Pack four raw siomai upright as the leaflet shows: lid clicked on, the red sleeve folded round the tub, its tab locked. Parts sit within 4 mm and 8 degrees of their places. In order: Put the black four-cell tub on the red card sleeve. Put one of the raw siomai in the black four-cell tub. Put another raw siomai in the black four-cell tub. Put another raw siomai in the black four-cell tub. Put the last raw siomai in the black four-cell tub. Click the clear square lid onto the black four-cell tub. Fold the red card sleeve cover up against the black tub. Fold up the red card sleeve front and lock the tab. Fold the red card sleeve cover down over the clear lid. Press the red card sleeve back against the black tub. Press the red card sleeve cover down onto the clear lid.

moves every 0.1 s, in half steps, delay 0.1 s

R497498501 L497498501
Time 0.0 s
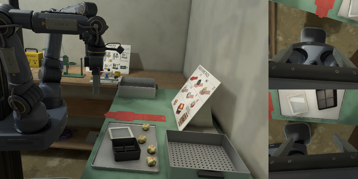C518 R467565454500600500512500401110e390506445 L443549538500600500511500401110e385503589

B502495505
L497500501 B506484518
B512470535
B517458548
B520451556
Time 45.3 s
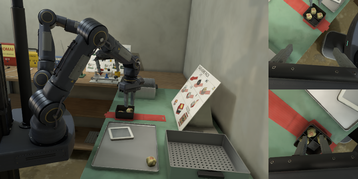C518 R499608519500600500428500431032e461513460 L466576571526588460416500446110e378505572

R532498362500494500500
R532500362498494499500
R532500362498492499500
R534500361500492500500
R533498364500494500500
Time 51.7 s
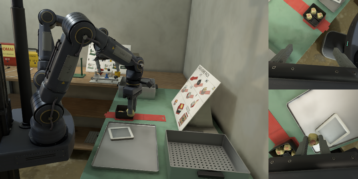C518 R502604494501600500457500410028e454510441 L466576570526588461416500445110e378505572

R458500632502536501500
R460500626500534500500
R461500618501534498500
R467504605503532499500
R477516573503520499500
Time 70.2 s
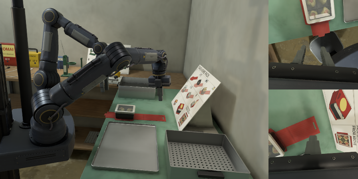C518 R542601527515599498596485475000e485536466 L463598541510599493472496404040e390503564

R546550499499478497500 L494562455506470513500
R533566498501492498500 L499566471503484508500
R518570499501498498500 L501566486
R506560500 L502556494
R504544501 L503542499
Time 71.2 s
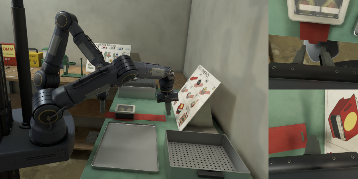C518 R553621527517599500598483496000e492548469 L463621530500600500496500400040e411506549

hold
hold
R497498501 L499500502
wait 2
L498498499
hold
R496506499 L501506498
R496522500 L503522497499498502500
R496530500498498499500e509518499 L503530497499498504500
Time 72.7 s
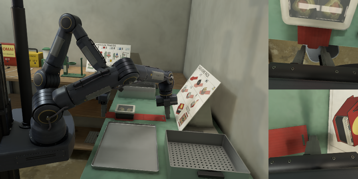C518 R553626527518598499598482497000e493550469 L464627530498600499497499400040e417509547

L498500499
L498502499
hold
hold
hold
L497500501
hold
hold
L498500499
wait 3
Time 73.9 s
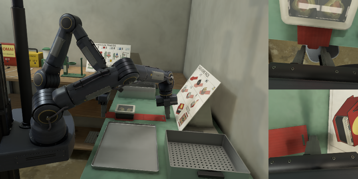C518 R553626527518598499598482497000e493550469 L464627530498600499497499400040e417509547

R491502501 L498496499
R487502501
R480502501 L498496499
R480502503
R484502502
hold
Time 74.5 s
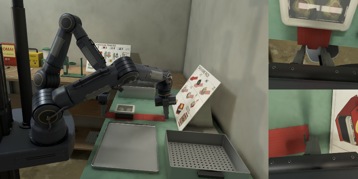C518 R551626527518598499598482497000e492548468 L464627530498600499497499400040e417509547

R491500501 L499496502
R491496501 L500494500
R491490501500500504500 L502490501
R490486503501500509500 L502486501
R490490503
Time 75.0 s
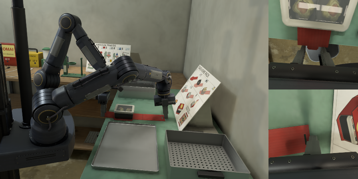C518 R550625527517598499598483496000e492548468 L464626530498600500497499400040e416508547

hold
hold
R491484501500498511500 L504488500
R489470500500498517500 L509480499
R487464501501500520500 L512474498501500496500
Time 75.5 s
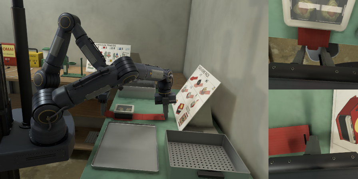C518 R550623527513599500599487497000e493549468 L464624530498600500497499400040e415508548

R482462501501500520500 L513472499500500494500
R480460503501500513500 L515474500
R478458502500500506500 L515478500
R473458502500500504500 L517486500
R470458501500500504500 L517492500
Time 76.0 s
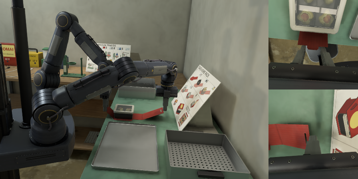C518 R547613527501600500600499496000e492549470 L467618530500600500497500400040e412507549

R465458501500500506500 L515498500
R462462502500500511500 L515502500
R461466502501500513500 L511502500
R461470502501500513500 L506500500
R454474501499500513500 L503500499
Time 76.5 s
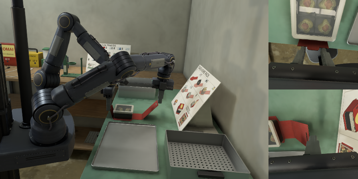C518 R538604527493600500600507497000e489543469 L472617530500600500497500400040e415508548

R452480500500500511500 L501500498
R452486500 L503500499
R452488500
R450490502500500496500
R450490502499500493500e484472476
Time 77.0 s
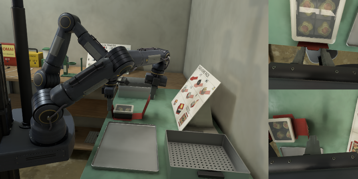C518 R526599528486599501599514497000e487538465 L473618530500600500497500400040e415508548

R457492500500500494500
R470498501500500496500
R483500500
hold
hold
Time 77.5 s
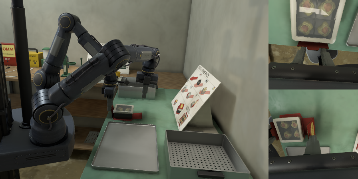C518 R517598528491600500600509496000e483532461 L473618530500600500497500400040e415508548

hold
R497498501500500500540 L498502499500500485500
R497498501500500500540 L498504499499500465500
R496498500501500498540 L497506501499498448500
R498498499501500498540 L497508501499498437500
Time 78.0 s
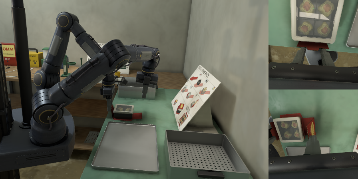C518 R517598528491600500600509496003e483532461 L473618529511599499497500400040e411506548

R498498499500500500540 L496508500499500437500
R498498499500500500540 L495506496497502443500
R498500499500500500540 L495500496497502449500
R498500499500500500540 L496496499497500454500
R491502501501500503535 L499494502499500465500
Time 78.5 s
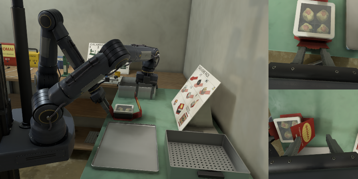C518 R517598528491600500600509496075e483532461 L472620529559581498497500400040e398505524

R478506502501500509500
R467514502499500513500
R458520503500500515500
R452526502500500515500
R450530502500500515500
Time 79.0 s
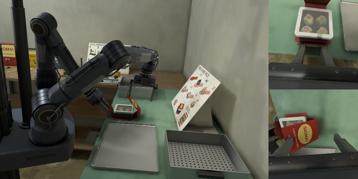C518 R511601528483599500599517497110e484533460 L472620530571571497497500400040e397510510

R452532500500500515500
R454534501500500515500
R463532500500500515500
R470528501501500513500
R480518501501500509500
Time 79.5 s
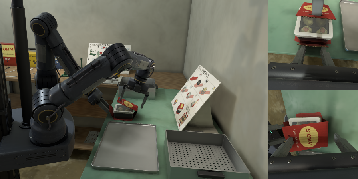C518 R500609529470595501595530497110e486535459 L472620530571571497497500400040e397510510

R489508500
hold
hold
R497500501500500500478
R491506501500498496500
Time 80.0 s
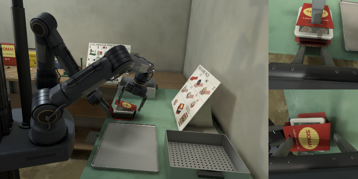C518 R498612529466594501594534497110e487537459 L472620530571571497497500400040e397510510

R483510500500498494500
R483506500500500494500
R487504501
L504498500
L512498498500498500500
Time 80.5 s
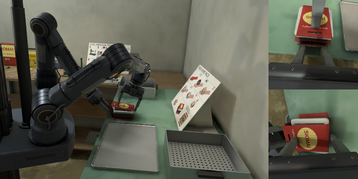C518 R495614529469595501595531497088e486535458 L472620530571571497497500400040e397510510

R498498499 L516496498
L513496499
L511496500
L509498499
L506498500
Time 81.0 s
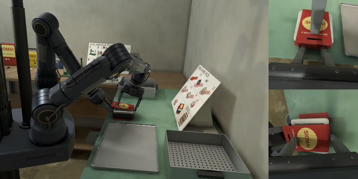C518 R495614529469595501595531497088e486535458 L476619529571571498497500400040e399510511

L504498501
L502498501
hold
hold
R497500501499500497500 L498500499
R497500501500500496500 L496500499
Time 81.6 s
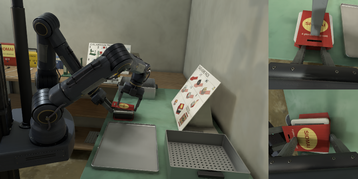C518 R495614529469595501595531497088e486535458 L477619529570571498497500400040e400510511

R497502501499500491500
R496502499500500489500 L497498501
R496504500499500487500
R498504499500500485500
R497502501501500487500
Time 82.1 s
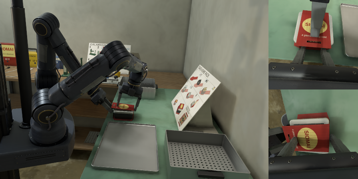C518 R495615529477597500597523497088e484532458 L476619529571571498497500400040e400510511

R498502499499500491500
hold
hold
hold
hold
hold
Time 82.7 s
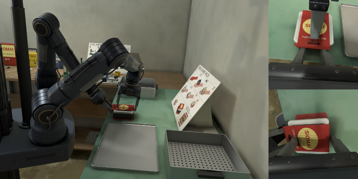C518 R494615529484599500599516497088e482530459 L476619529571571498497500400040e400510511

R498500499
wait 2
R504494500 L485496500500500500540
R509482499 L473488502500500500540
R509456499 L464466516500500504540
R504432500e487484488 L460442529501500513540
R500416496e481480482 L463426543501500518540
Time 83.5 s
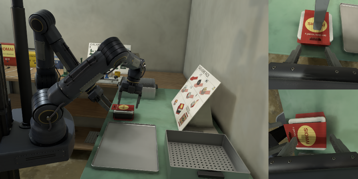C518 R497609528484599500599516497088e481530458 L471614531569573498497500400070e393507516

R497412486 L469420550501500520533
R493416463 L476434544501500520500
R487418436 L480452533500500515500e454512611
R487434430 L489472517501498509500e477510553
R487454445500500500500 Le493504519
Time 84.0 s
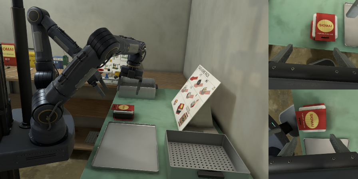C518 R495588519484599500599516497088e474522449 L464599542557582497497499400110e372502558

R492476471 L499496502
hold
hold
R498500499
hold
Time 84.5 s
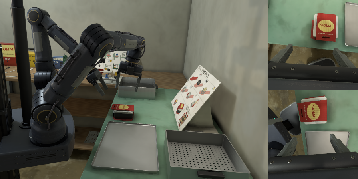C518 R494583514484599500599516497088e469518444 L464598542556583498498499400110e371503561

hold
hold
L496498499
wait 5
L498500499
hold
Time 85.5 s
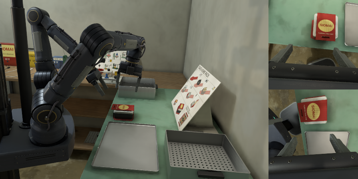C518 R494583514484599500599516497088e469518444 L464598542556583498498499400110e370503561

hold
hold
hold
hold
hold
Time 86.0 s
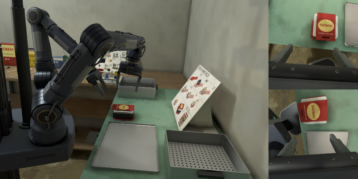C518 R494583514484599500599516497088e469518444 L464598542556583498498500400110e370503560

hold
hold
hold
hold
hold
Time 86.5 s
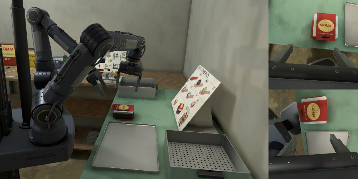C518 R494583514484599500599516497088e469518444 L464598542556583498498500400110e370503560

done
